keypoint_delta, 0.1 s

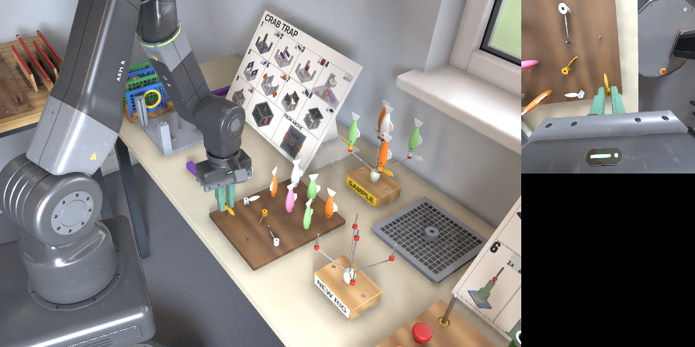R -72 727 778, 0 100 0, -86 0 -51, 11. Base. Camera 1548, 1 64 77, 100 -1 0

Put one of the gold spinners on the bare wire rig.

R504468495497499498505499502 B500500500
